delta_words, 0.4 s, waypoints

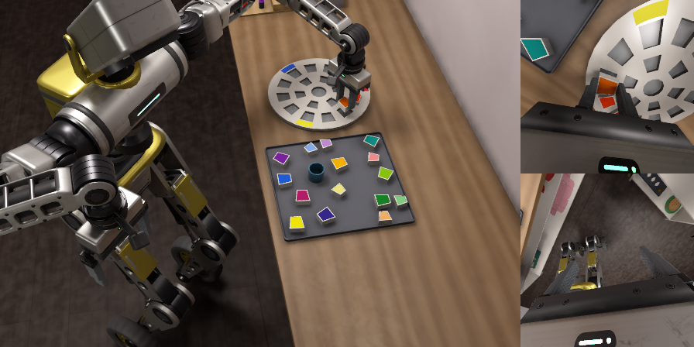R -262 880 531, 0 100 0, -52 0 -85, 110. L 204 1117 1144, 0 100 0, -64 0 77, 33. Base. Camera 1172, -2 78 63, 100 3 0

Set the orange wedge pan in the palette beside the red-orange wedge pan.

R right 0 L down 23 tipaway 0 close 4 B500500500
